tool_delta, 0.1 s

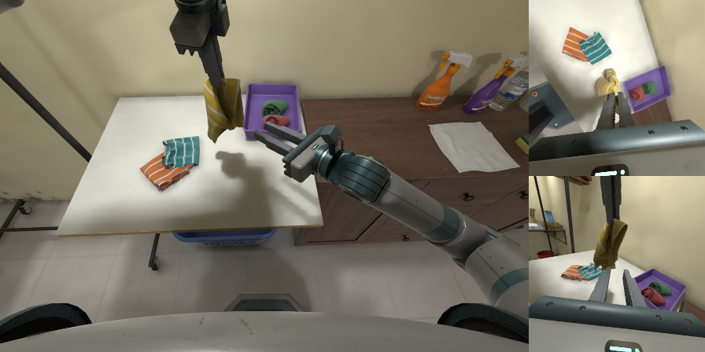R 1 417 411, -70 22 68, 70 0 72, 29. L -106 312 473, 1 97 24, 23 -24 94, 8. Base. Head 0 56. Camera 1444, 0 83 56, 100 0 0

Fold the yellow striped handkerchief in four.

R505497519495501502500 L501501499501504485497 B500500500 E501499
